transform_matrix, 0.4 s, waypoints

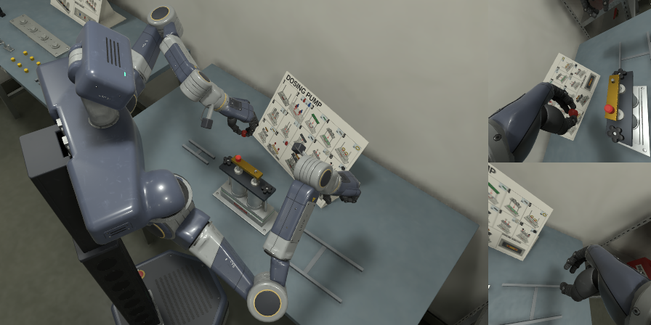R 519 -298 1168, 0 0 -100, 100 -1 0, 27, tips 15 26 124, 24 68 126, 6 68 125, -10 40 66, -21 40 59. L 409 40 1161, 11 8 -99, -88 46 -6, 10, tips 15 -36 124, 24 -61 125, 6 -61 125, -10 -43 56, -22 -42 50. Base. Camera 20 -724 2123, 28 54 -79, 89 -46 0
right matrix: 0.008 1.000 0.004 0.519 1.000 -0.008 0.003 -0.298 0.003 0.004 -1.000 1.168; gripper: 0.027; thumb: 0.015 0.026 0.124; index: 0.024 0.068 0.126; middle: 0.006 0.068 0.125; ring: -0.010 0.040 0.066; little: -0.021 0.040 0.059
left matrix: -0.455 -0.883 0.115 0.409 -0.882 0.465 0.082 0.040 -0.126 -0.064 -0.990 1.161; gripper: 0.010; thumb: 0.015 -0.036 0.124; index: 0.024 -0.061 0.125; middle: 0.006 -0.061 0.125; ring: -0.010 -0.043 0.056; little: -0.022 -0.042 0.050
base: 0.000 0.000 0.000

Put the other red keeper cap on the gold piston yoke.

right matrix: 0.008 1.000 0.006 0.518 1.000 -0.008 0.004 -0.299 0.004 0.006 -1.000 1.168; thumb: 0.015 0.026 0.125; index: 0.023 0.068 0.126; ring: -0.010 0.040 0.065
left matrix: -0.477 -0.871 0.117 0.391 -0.871 0.486 0.069 -0.055 -0.117 -0.069 -0.991 1.169; gripper: 0.000; thumb: 0.016 -0.048 0.120; index: 0.023 -0.056 0.123; middle: 0.006 -0.056 0.122; ring: -0.010 -0.044 0.055; little: -0.021 -0.041 0.051
